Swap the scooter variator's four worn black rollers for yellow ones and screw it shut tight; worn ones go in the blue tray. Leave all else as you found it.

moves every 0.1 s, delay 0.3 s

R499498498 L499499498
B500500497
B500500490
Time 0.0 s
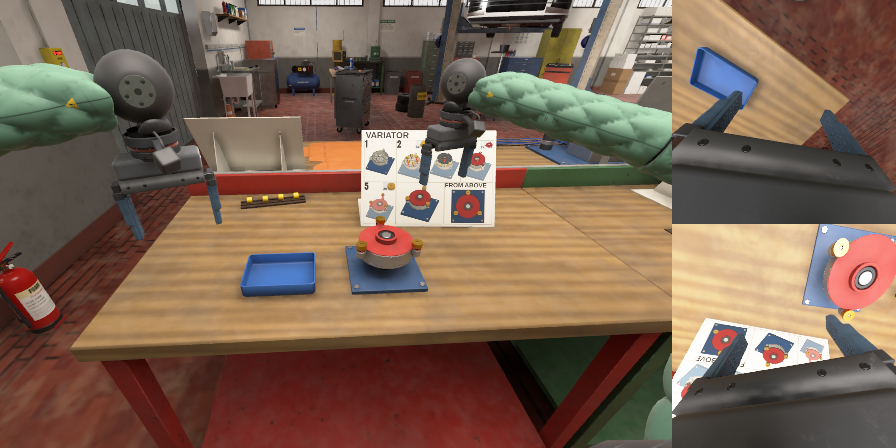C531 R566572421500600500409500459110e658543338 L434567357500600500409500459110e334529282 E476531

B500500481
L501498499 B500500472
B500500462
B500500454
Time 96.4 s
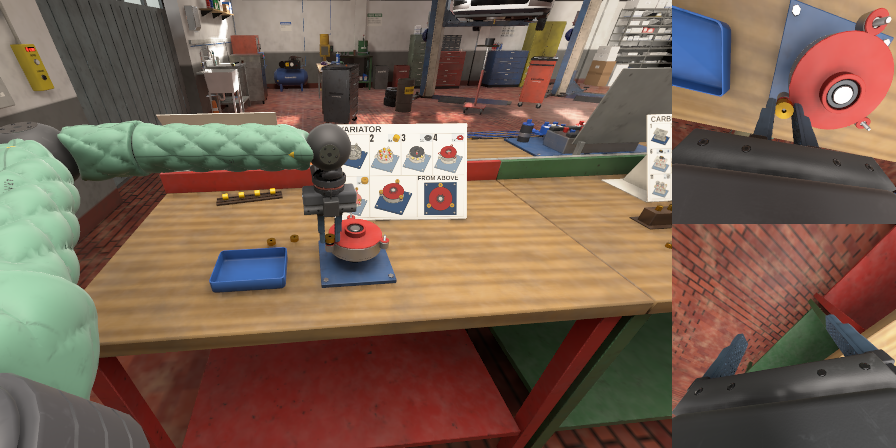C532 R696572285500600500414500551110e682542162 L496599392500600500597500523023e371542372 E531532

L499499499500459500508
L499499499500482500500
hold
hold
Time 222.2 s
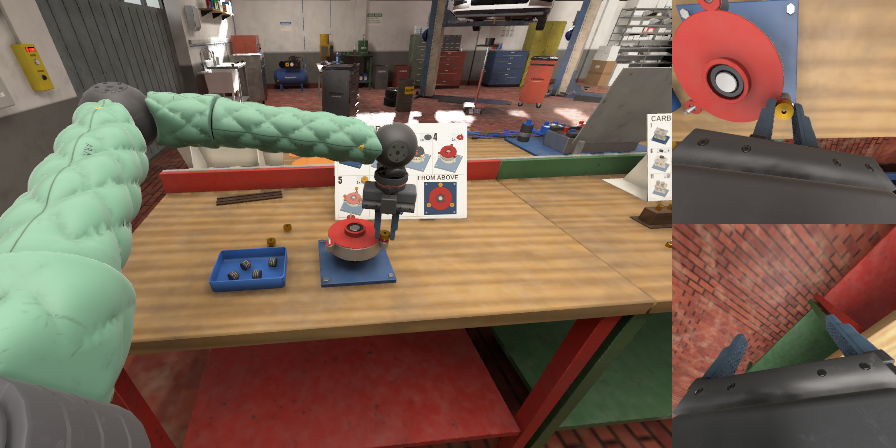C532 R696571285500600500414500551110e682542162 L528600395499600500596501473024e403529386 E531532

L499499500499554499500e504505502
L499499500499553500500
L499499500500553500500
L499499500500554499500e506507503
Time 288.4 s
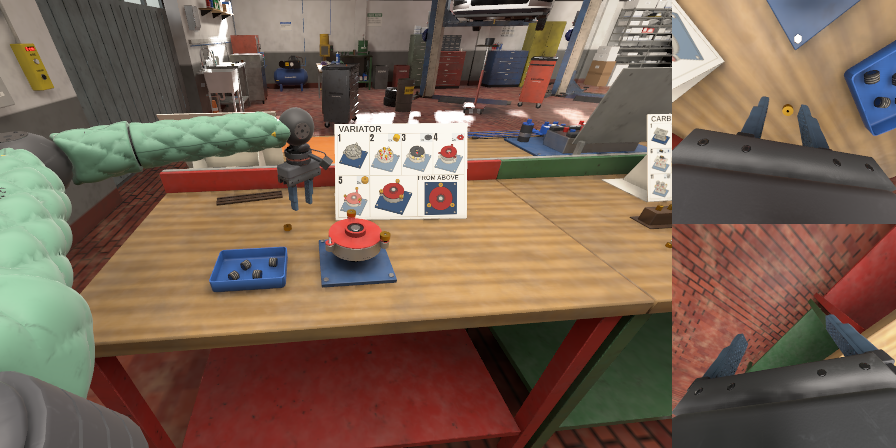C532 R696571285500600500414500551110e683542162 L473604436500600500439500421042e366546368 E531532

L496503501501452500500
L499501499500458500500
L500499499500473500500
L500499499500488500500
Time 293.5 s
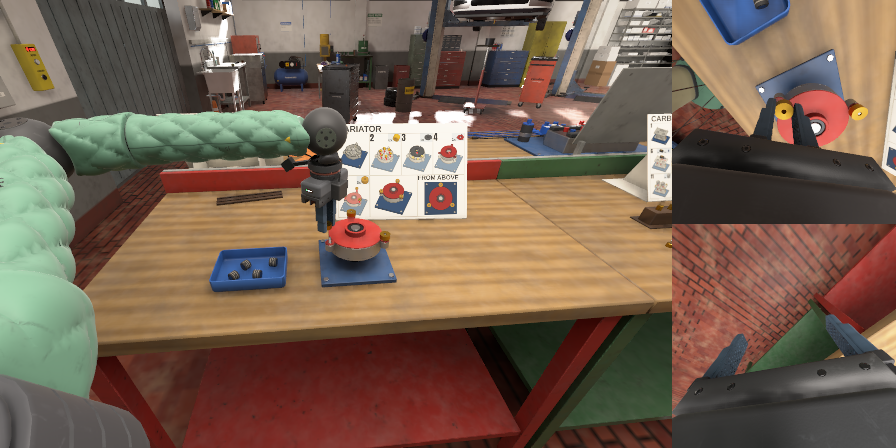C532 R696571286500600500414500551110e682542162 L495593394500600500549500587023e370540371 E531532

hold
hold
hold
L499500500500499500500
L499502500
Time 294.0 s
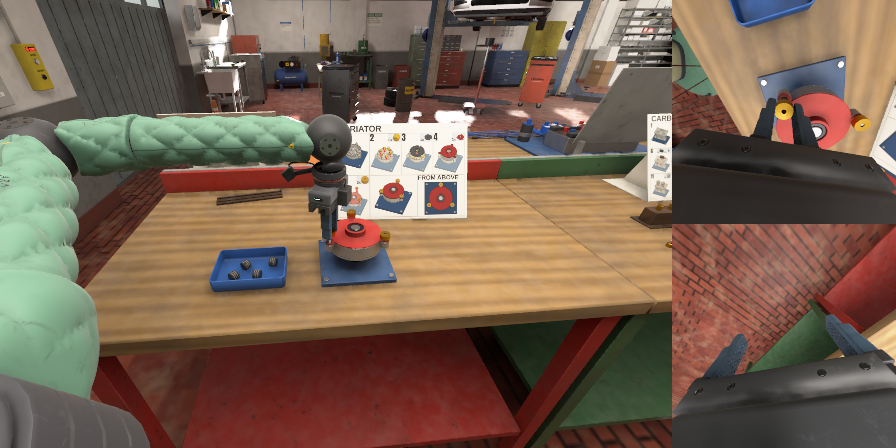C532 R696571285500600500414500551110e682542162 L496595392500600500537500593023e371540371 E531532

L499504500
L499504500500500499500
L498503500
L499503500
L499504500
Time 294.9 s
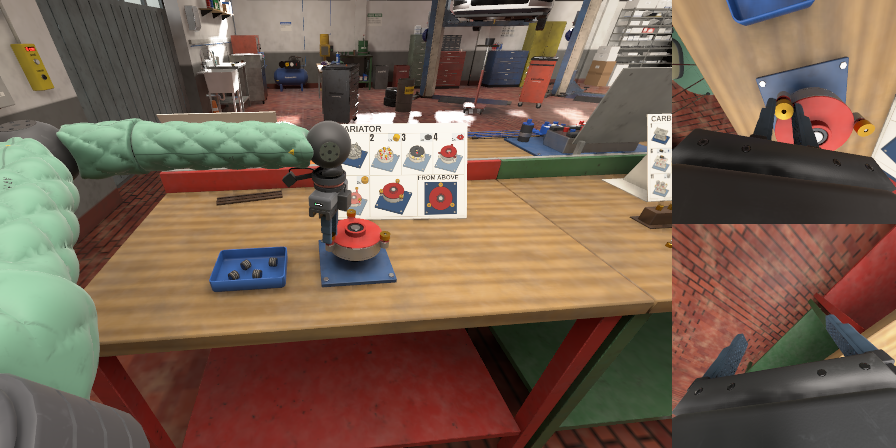C532 R696571285500600500414500551110e682542162 L496599392500600500536500593023e371541372 E531532

L499500500500523500500
L499500500500545500500e504500503
L499500500500553500500
L499500500500554500500
L499499500500554500500e503502503
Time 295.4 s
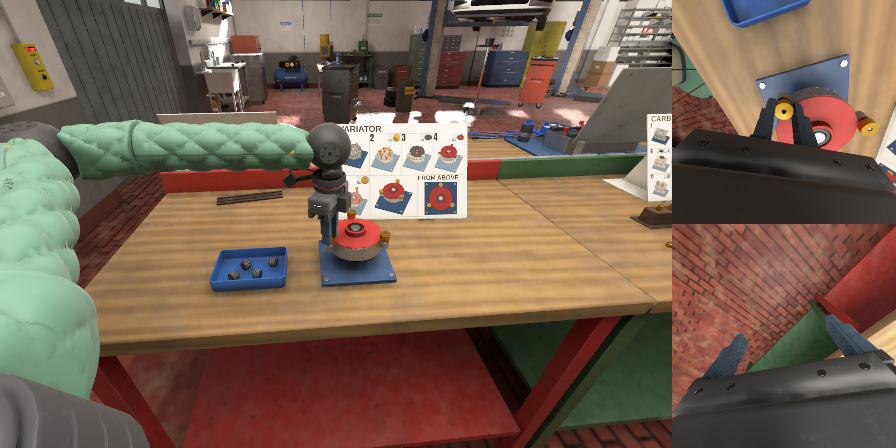C532 R696571286500600500414500551110e682542162 L496599392500600500540500592023e371542372 E531532

L499500500500555500500
L499500500500555500500e504499503
L499500500500555500500
L500500500500554500500
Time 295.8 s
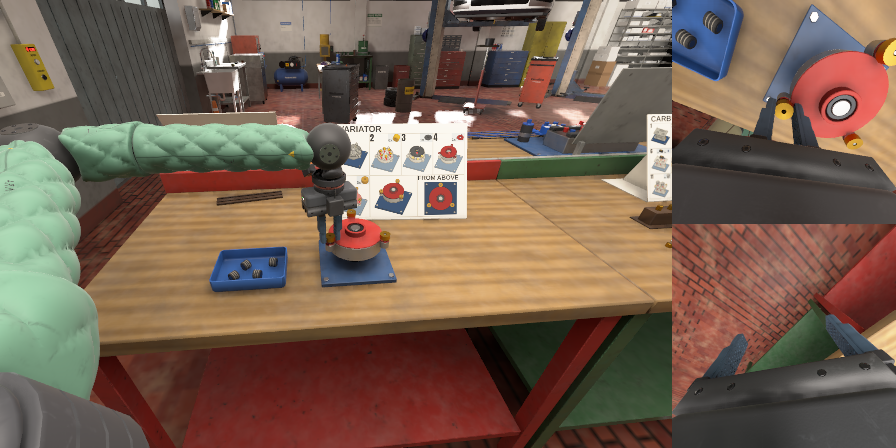C532 R696571286500600500414500551110e682542163 L496599392500600500593500536023e371543372 E531532

L500500500500554500500e506501504
L500499500500554500500
L500499500500555500500
L499500500500555499500e503501502
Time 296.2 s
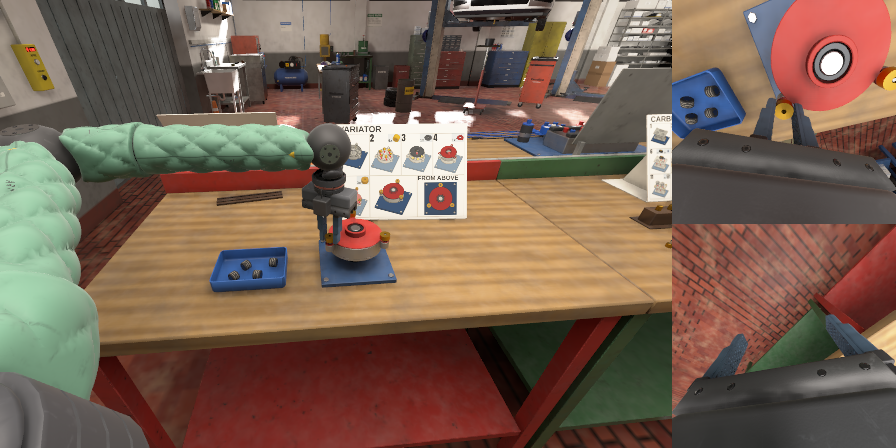C532 R696571286500600500414500551110e682542163 L496599392500600500585500448023e371543372 E531532

L499500500500554499500
L499500500500554500500
L500500500500554500500e503501503
L500499500500553499500
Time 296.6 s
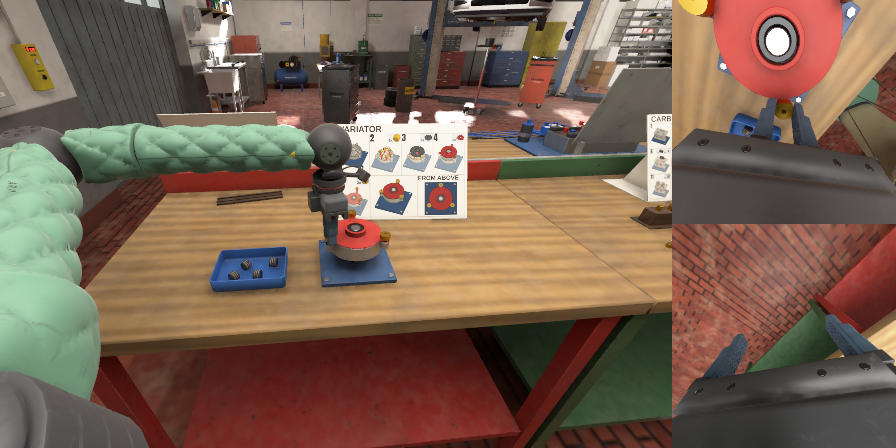C532 R697571286500600500414500551110e683542163 L496599392500600500520500402023e371543372 E531532

L500499499500554500500
L499499499500554500500e504501503
L499499499500555499500
L499500499500554500500
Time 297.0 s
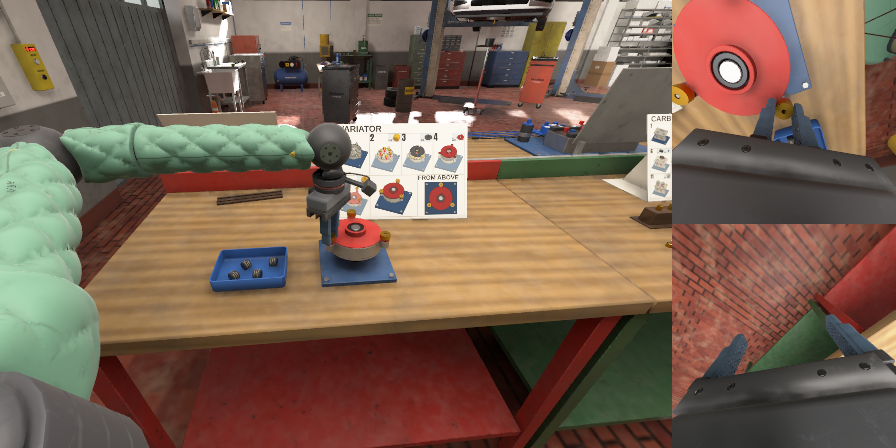C532 R697571286500600500414500551110e683542163 L496599392500600500442500418023e371544372 E531532

L499500499500553500500e505500503
L499499499500554500500
L499499499500554500500
L499499500499555500500e503502503
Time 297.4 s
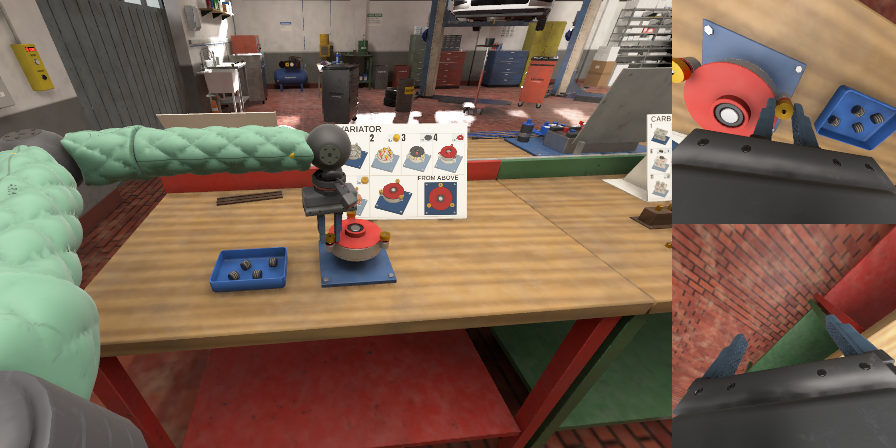C532 R696571286500600500414500551110e682542162 L496600392500600500401500486023e371545372 E531532

L499499500500553500510
L499500500500538500508
L499500500500518500500
hold
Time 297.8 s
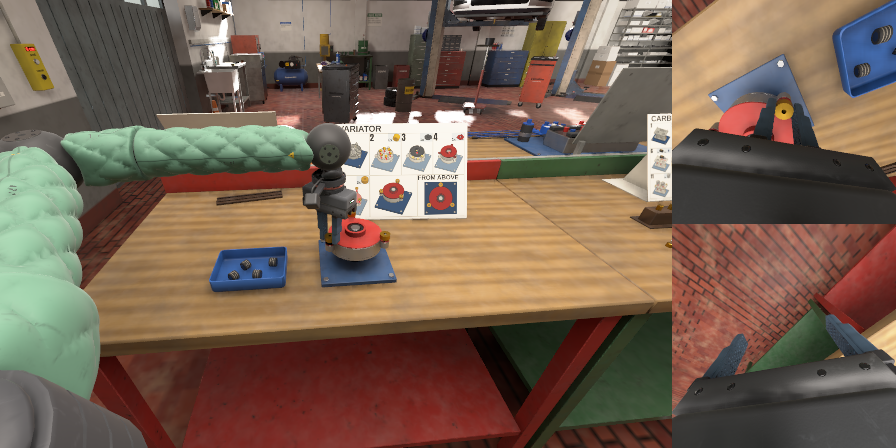C532 R696571286500600500414500551110e682542162 L496599392500600500417500555023e371545372 E531532

L499499499
L499498499500486500500
L499498499500464500500e504498503
L499499499500450500500
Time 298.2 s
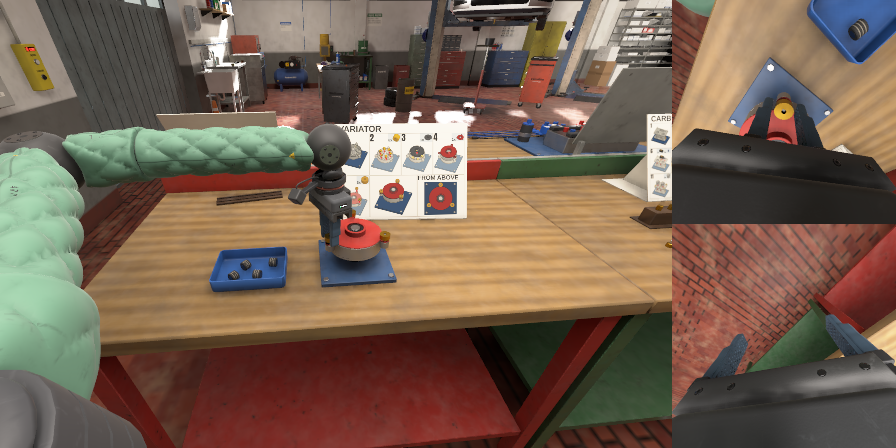C532 R696571286500600500414500551110e682542162 L496600392500600500450500586031e371546372 E531532

L499499500500447500500e504498503
L499499500500445499500
L499499500500446499500e504497502
L498499499500447500500
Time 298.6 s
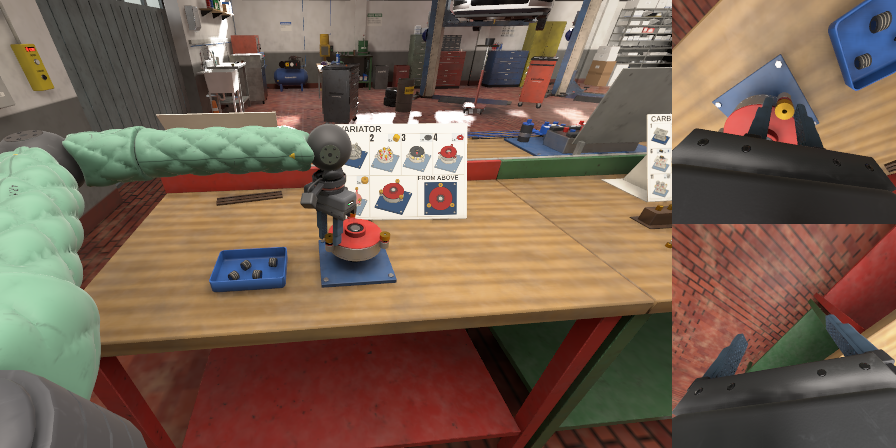C532 R696571285500600500414500551110e682542162 L496600392500600500417500556031e371546372 E531532

L498498499500445500500
L499499499500445500500e504500503
L499499500500446500500
L499499500500446500500e505497503
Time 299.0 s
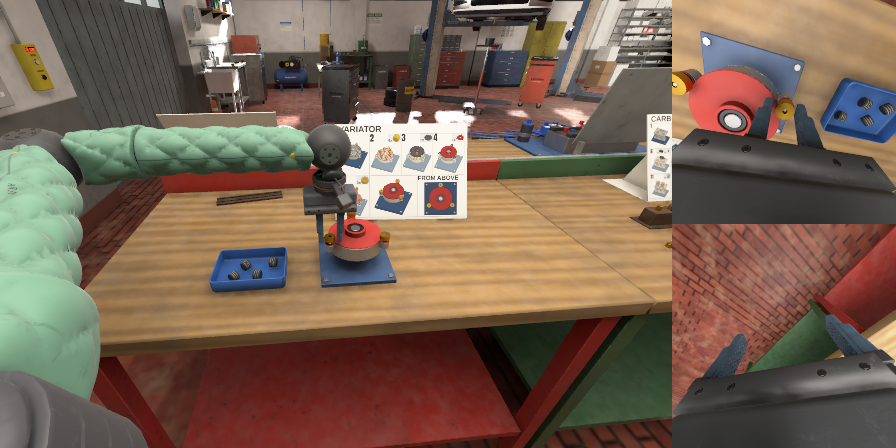C532 R696572285500600500414500551110e682542162 L496600392500600500402500478031e371545372 E531532

L498500499500446500500
L499499499500447500500
L499499499500446500500e505497503
L499499500500446500500
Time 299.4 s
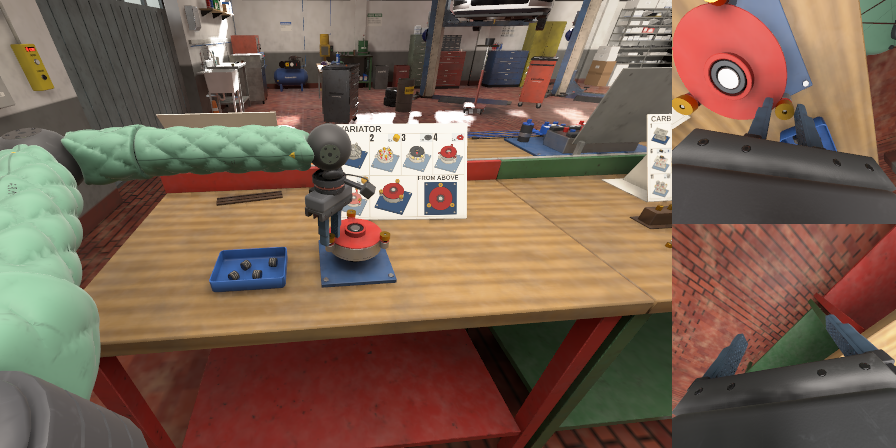C532 R696571285500600500414500551110e682542162 L496600392500600500442500419031e371544372 E531532

L499498500501447500500
L498499499500446500500e503498502
L498499499500445500500
L499499500500446500500
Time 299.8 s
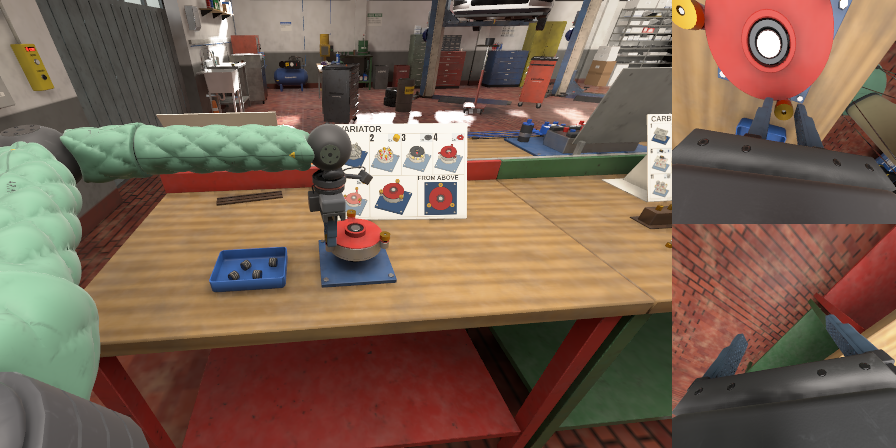C532 R696571285500600500414500551110e682542162 L496600392500600500528500404031e371543372 E531532

L499499500501447500500
L499499499500445500500e505498503
L499499499500445500500
L499499500500447500500e505497503
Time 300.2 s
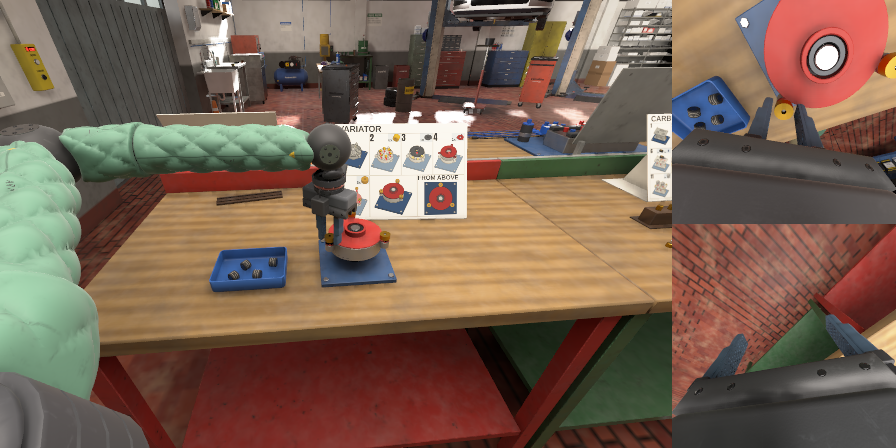C532 R696571285500600500414500551110e682542162 L496600392500600500589500455031e371543372 E531532

L499499500500447500500
L499498499500447500500
L499499499500446500500e505498503
L499499500500452500469
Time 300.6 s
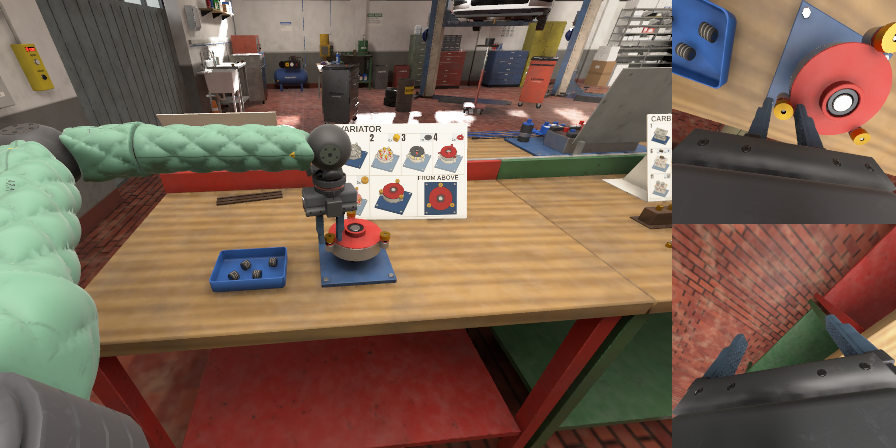C532 R696571285500600500414500551110e682542162 L496600392500600500594500535031e371542372 E531532

L498499500500473500500
L498499499500492500500
hold
L499499500501507500500
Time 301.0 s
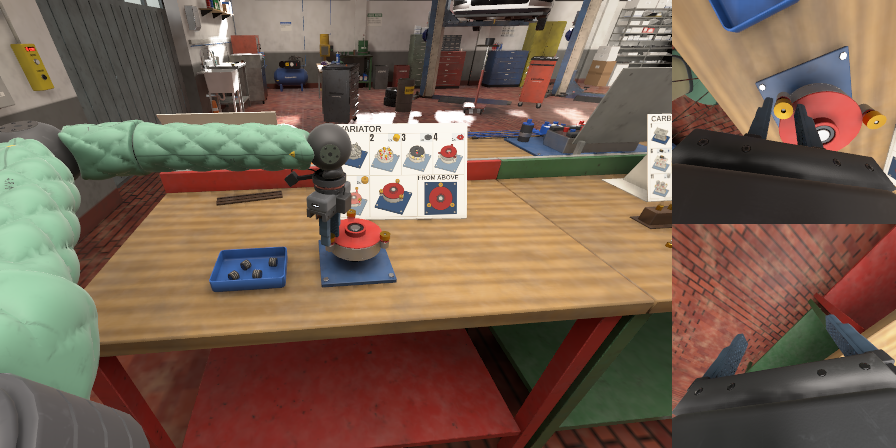C532 R696571285500600500414500551110e682542162 L496599392500600500542500591025e371542372 E531532

L499499500501528500500e504499503
L499499500500546500500
L499499500500553500500
L499499500500555499500e502501502
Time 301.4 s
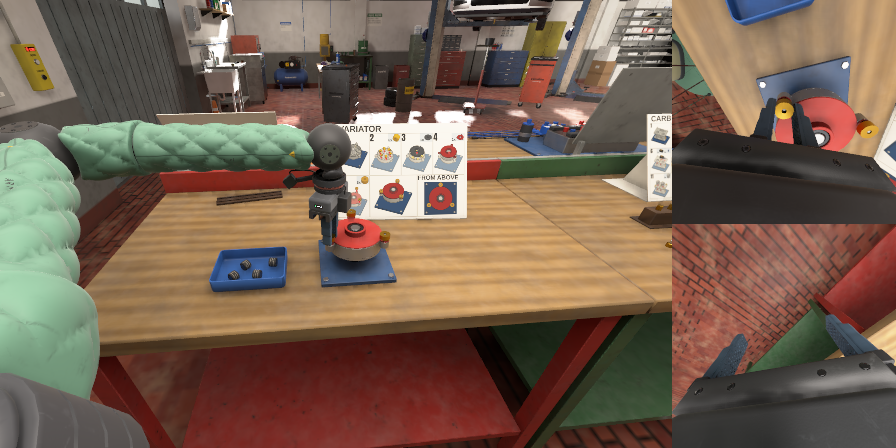C532 R696571286500600500414500551110e682542162 L496599392500600500539500592023e371542372 E531532

L499499500500555499500
L499499500500555500500
L499499501500553500500e503501503
L499499501500553499500
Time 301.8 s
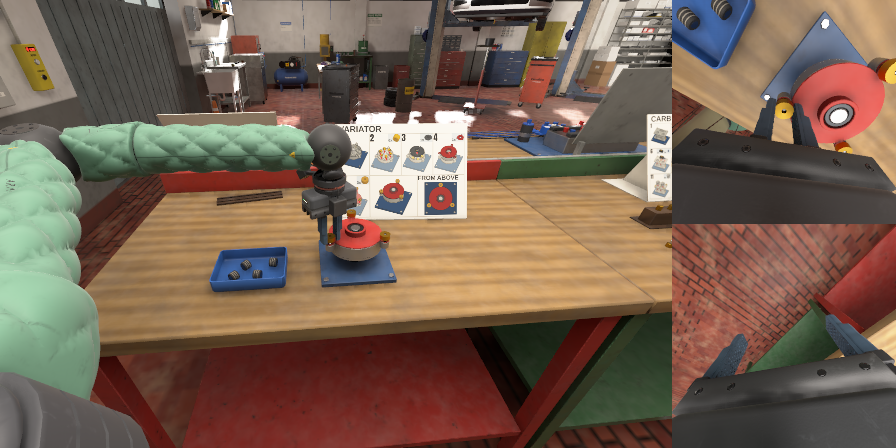C532 R696571286500600500414500551110e682542162 L496600392500600500591500542023e371542372 E531532

L499499501500554500500e504500503
L500499500500554500500
L500499500500555499500
L500499500500554499500e505501503
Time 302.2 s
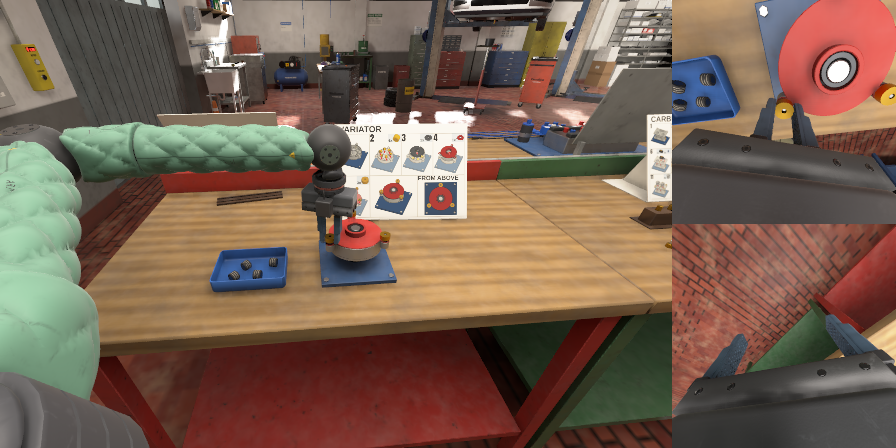C532 R696571286500600500414500551110e682542163 L496600392500600500592500462023e371543372 E531532

L500499500500554499500
L500499500500554499500
L500499500500555499500e503501502
L500499500500554499500
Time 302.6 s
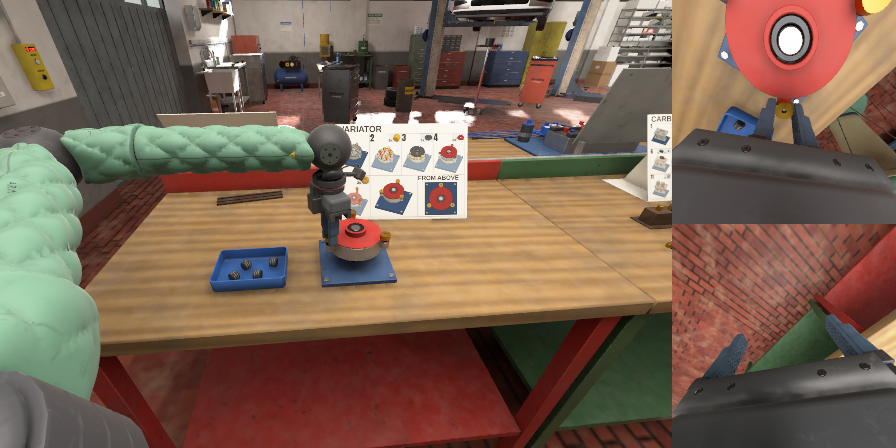C532 R697571286500600500414500551110e683542163 L496600392499600500535500406023e371544372 E531532

L500499499500553500500
L500499499500554500500e503501503
L500499499499554500500
L500499499499554500500e506500504
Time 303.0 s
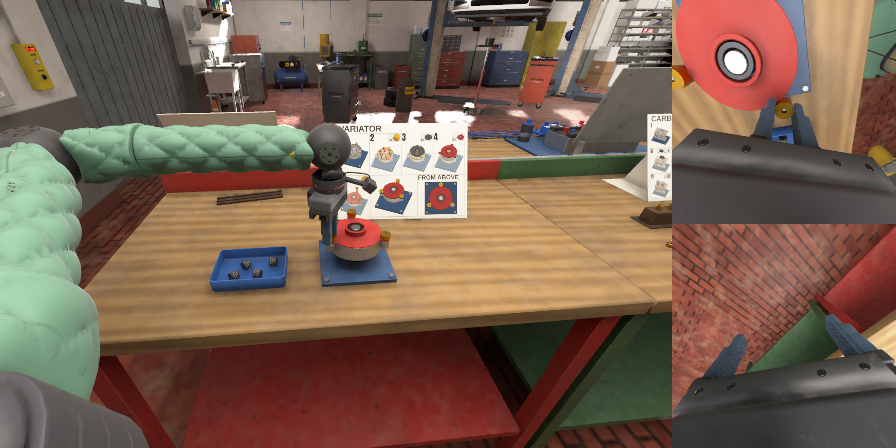C532 R697571286500600500414500551110e683542163 L496599392500600500456500410023e371544372 E531532

L500499499500554500500
L500499499500554500500
L499499499499554500500e505499503
L499499499500555500500
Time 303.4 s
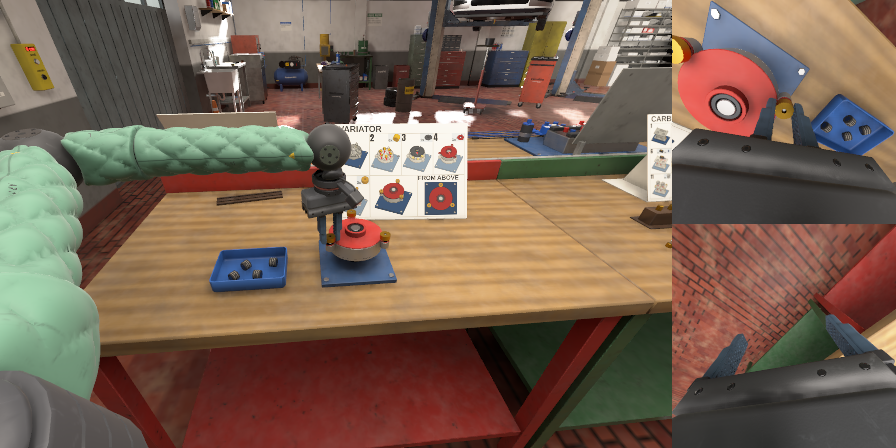C532 R696571286500600500414500551110e683542162 L496600392500600500405500470023e371545372 E531532

L499499499500555500500
L499499499500553500510
L499499499500535500508
L499499499500514500500e504499503
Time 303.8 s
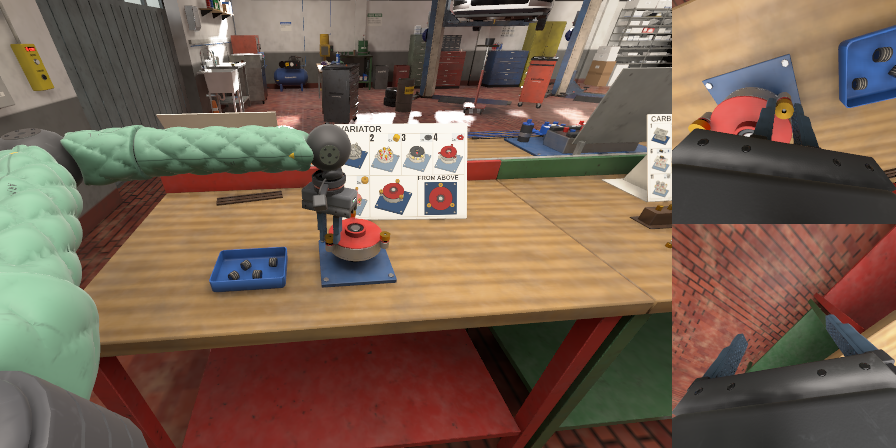C532 R696571286500600500414500551110e682542162 L496600392500600500413500549023e371545372 E531532

hold
hold
hold
hold
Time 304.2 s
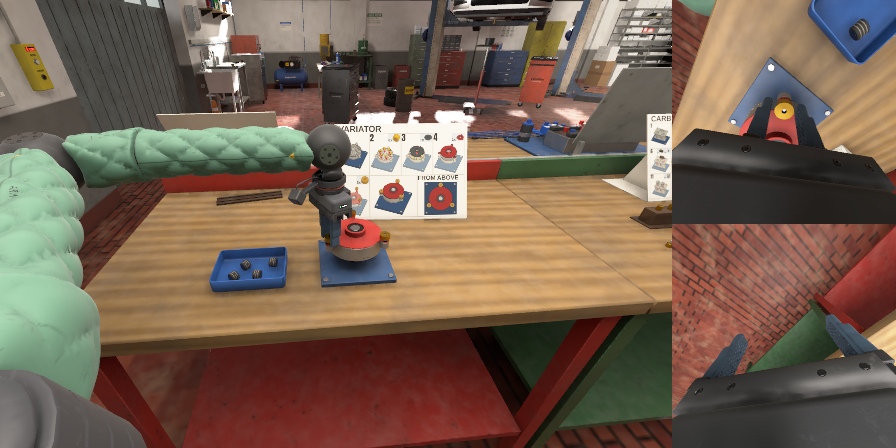C532 R696571285500600500414500551110e682542162 L496600392500600500450500586032e371546372 E531532

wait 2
L499499500500477500500
L499499500500455500500e504499503
L499499499500446500500
L498499499500446500500e505499503
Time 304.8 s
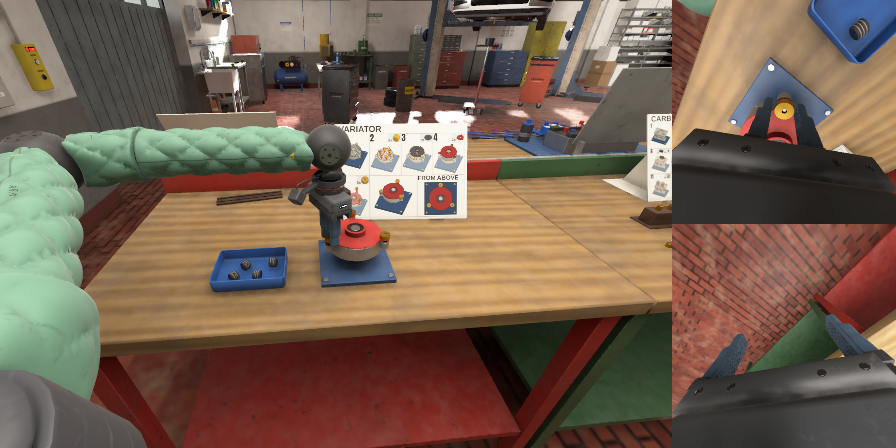C532 R696571285500600500414500551110e682542162 L496600392500600500446500584031e371546372 E531532

L498499499500447500500
L499499500500446500500e505497503
L499499500500446500500
L499498500500445499500
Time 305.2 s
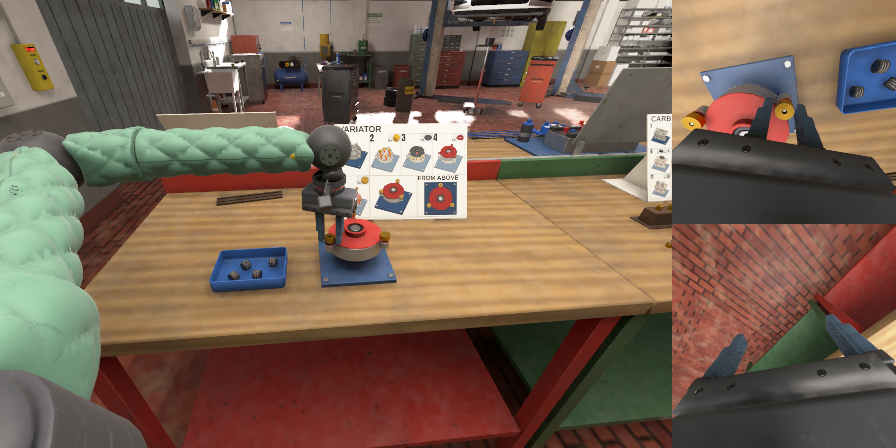C532 R696572285500600500414500551110e682543162 L496600392500600500402500520031e371546372 E531532

L499499499500446499500e504497502
L498499499500446500500
L498499499500446500500
L499499499500446500500
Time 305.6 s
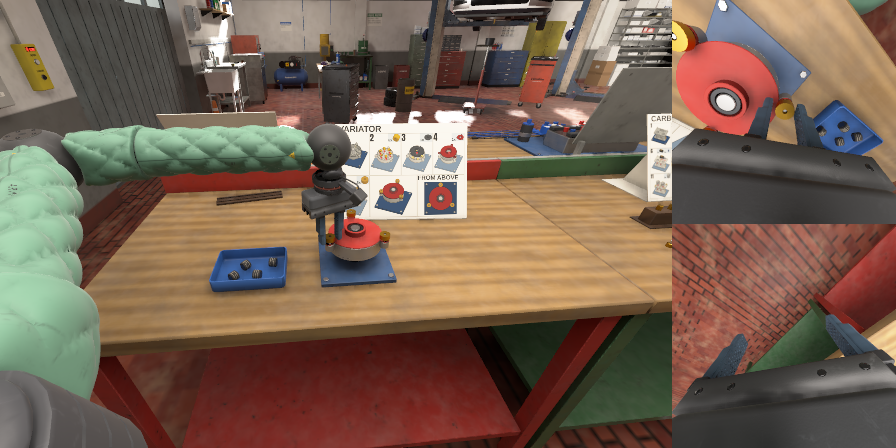C532 R696571286500600500414500551110e682542162 L496600392500600500418500442031e371545372 E531532

L499499500500446500500e505497503
L499499500500446500500
L499498499500446500500
L499499499500447500500e505497503
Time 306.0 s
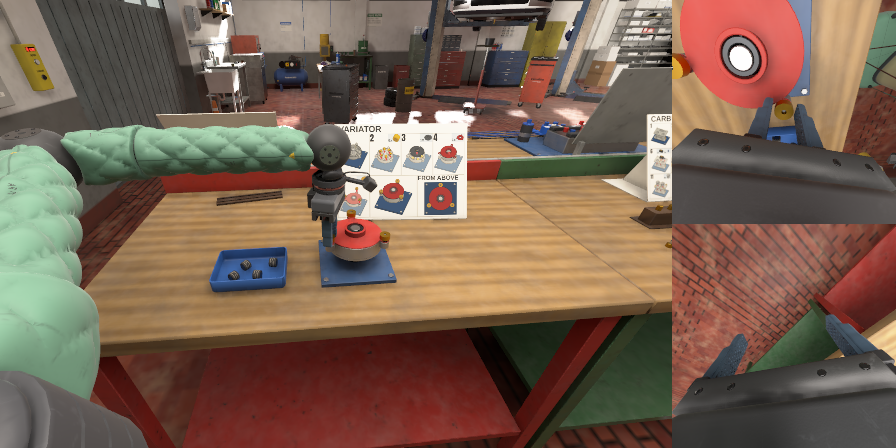C532 R696571285500600500414500551110e682542162 L496600392500600500486500401031e371545372 E531532

L499499500500446500500
L499499500500446500500
L498499499500446500500
L498499499500446500500e503498502
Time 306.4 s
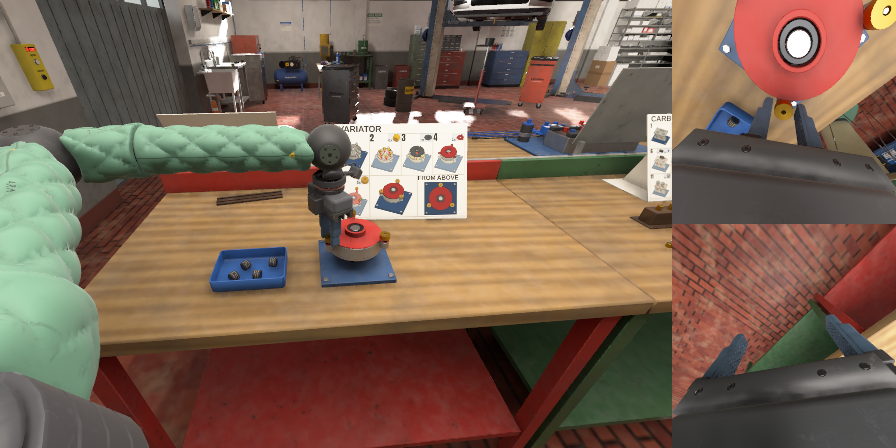C532 R696571285500600500414500551110e682542162 L496600392500600500562500422031e371543372 E531532

L499499499500446500500
L499499500500447500500
L499499500500446500500e505497503
L499499500500445500500
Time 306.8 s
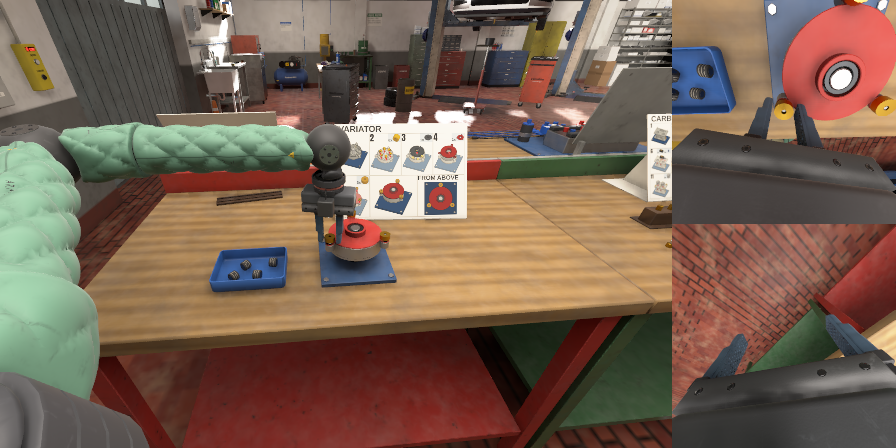C532 R696571285500600500414500551110e682542162 L496600392500600500600500493031e371543372 E531532

L499498499500446500500
L498500499500447500469e506499503
L499499499500460500500
L499498499500483500500
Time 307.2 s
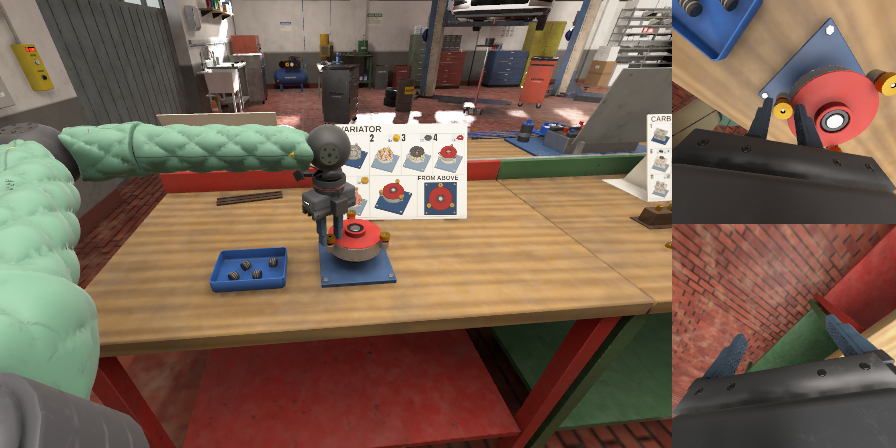C532 R696572285500600500414500551110e682542162 L496600392500600500574500568031e371542372 E531532

hold
hold
L499499500500514500500
L499499500500536500500e504499503
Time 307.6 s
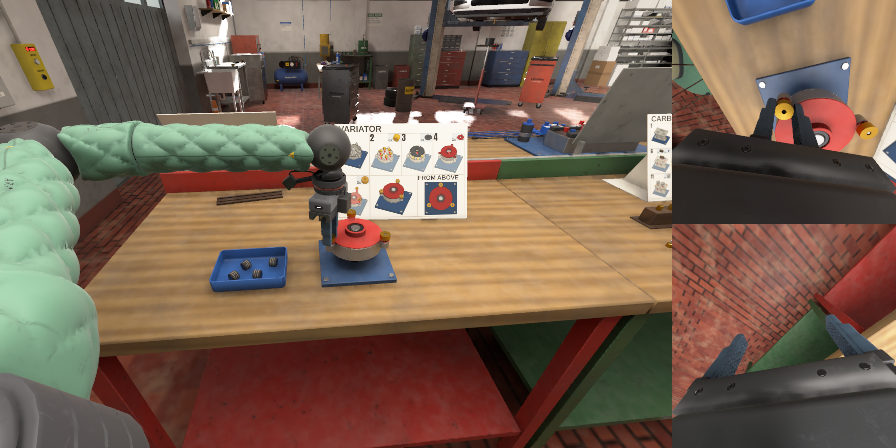C532 R696571285500600500414500551110e682542162 L496600392500600500535500594023e371542372 E531532

L499499500500550500500
L499499500500554500500
L499499500500553500500e504500503
L499499500500554500500
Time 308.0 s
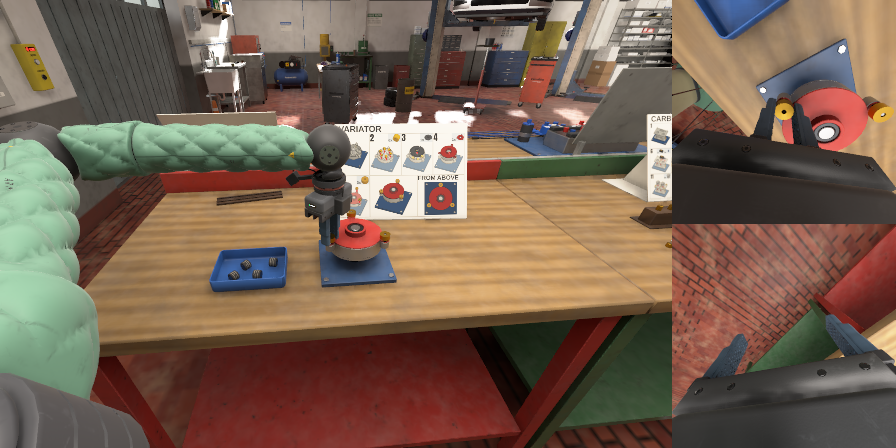C532 R696571286500600500414500551110e682542162 L496600392500600500566500575023e371542372 E531532

L499499500500553500500
L499499500500553500500e506502504
L499499500500553500500
L499499500500554500500e503500503
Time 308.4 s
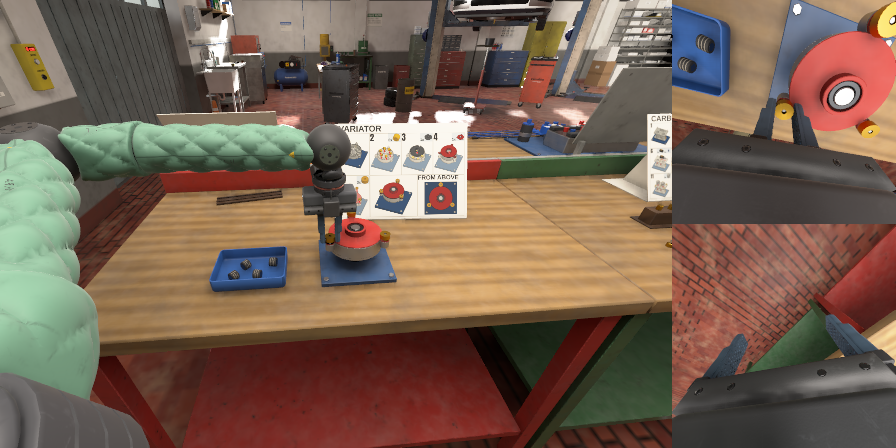C532 R696571286500600500414500551110e682542163 L496600392500600500600500503023e371542372 E531532

L500499500500555500500
L500499500500554500500
L500499500500554499500e505501503
L500499500500554499500
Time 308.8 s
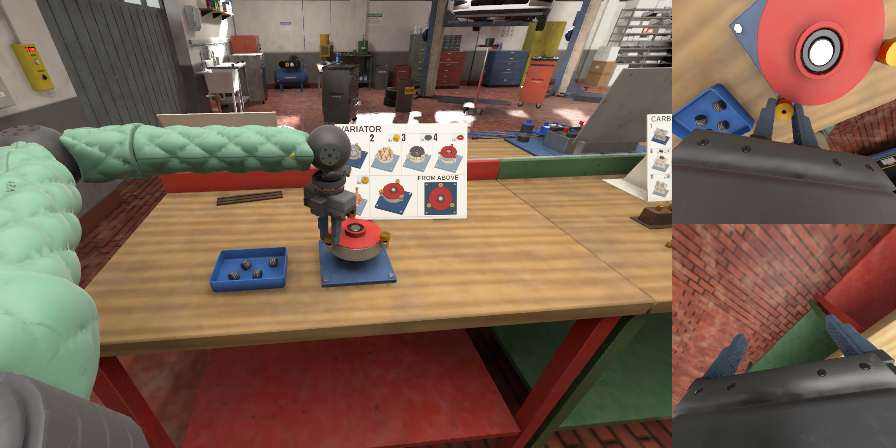C532 R696571286500600500414500551110e682543162 L496600392500600500571500430023e371543372 E531532

L499499500500554499500
L500499500500554499500e505502503
L500499500500554500500
L500499500500554500500e503500503
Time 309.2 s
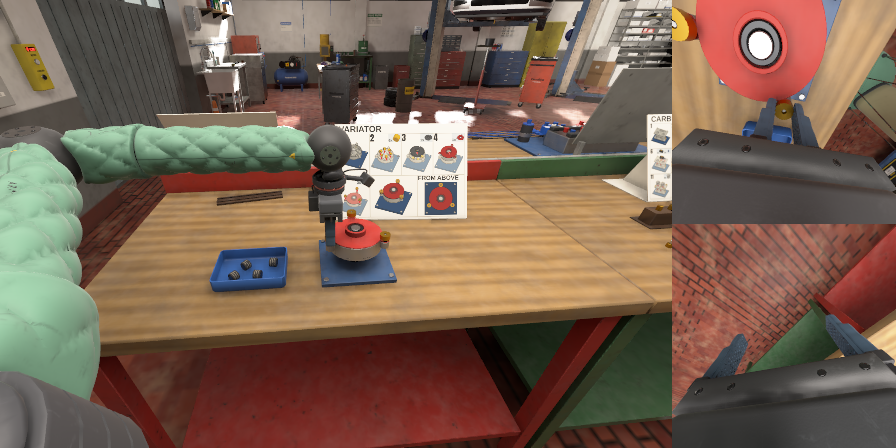C532 R697571286500600500414500551110e683542163 L496600392500600500497500400023e371544372 E531532

L500499499500555500500
L500499499500554500500
L499499499500553500500e505501503
L499499499500554500500
